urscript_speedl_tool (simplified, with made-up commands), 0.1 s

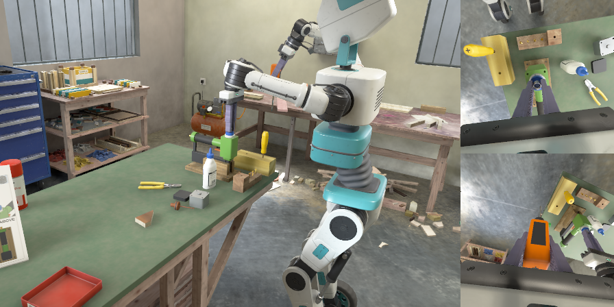R 212 263 1733, -40 91 13, -32 0 -95, 42. L 23 451 1535, 0 100 0, -52 0 -86, 18. Base. Camera 1429, 2 35 94, 100 -5 0

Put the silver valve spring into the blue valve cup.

right: speedl(in_tool([0.000, 0.000, 0.000, 0.00, 0.00, 0.00]), a=5)
right: rq_move(192)
left: speedl(in_tool([0.000, 0.000, 0.000, 0.00, 0.00, 0.00]), a=5)
left: rq_move(195)
set_base([0.000, 0.000, 0.00])
